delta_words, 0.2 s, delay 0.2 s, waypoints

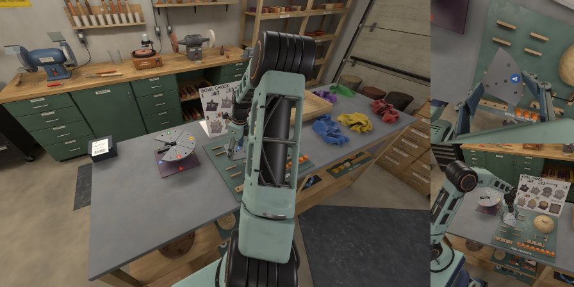R 101 606 595, 0 100 0, 52 0 86, 98. Base. Camera 716, 0 68 73, 100 0 0

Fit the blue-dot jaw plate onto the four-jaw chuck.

R left 57 up 17 away 3 ccw 22 close 11 B500500500
